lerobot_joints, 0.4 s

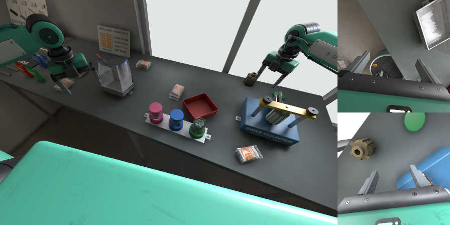R joints 93 40 -94 71 -87 88 -108, 720 -322 106, -1 0 -100, -66 -75 0, 75. L joints 126 85 -119 121 96 -94 79, 433 450 158, 0 0 -100, 69 -72 0, 110. Torso joints 575. Base. Camera 125 18 536, 56 14 -81, 24 -97 0
{"right_j1.pos": 92.7, "right_j2.pos": 40.3, "right_j3.pos": -94.5, "right_j4.pos": 70.8, "right_j5.pos": -86.9, "right_j6.pos": 88.0, "right_j7.pos": -108.5, "right_grip.pos": 68, "left_j1.pos": 125.6, "left_j2.pos": 85.1, "left_j3.pos": -118.6, "left_j4.pos": 121.1, "left_j5.pos": 95.9, "left_j6.pos": -94.5, "left_j7.pos": 79.0, "left_grip.pos": 100, "t1.pos": 574.9, "forward.pos": 0.0, "left.pos": 0.0, "turn_left.pos": 0.0}

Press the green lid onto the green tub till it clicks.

{"right_j1.pos": 90.3, "right_j2.pos": 42.4, "right_j3.pos": -95.1, "right_j4.pos": 59.4, "right_j5.pos": -87.5, "right_j6.pos": 85.7, "right_j7.pos": -128.8, "right_grip.pos": 68, "left_j1.pos": 125.2, "left_j2.pos": 85.2, "left_j3.pos": -118.9, "left_j4.pos": 121.1, "left_j5.pos": 95.5, "left_j6.pos": -94.0, "left_j7.pos": 79.0, "left_grip.pos": 100, "t1.pos": 578.9, "forward.pos": 0.0, "left.pos": 0.0, "turn_left.pos": 0.0}
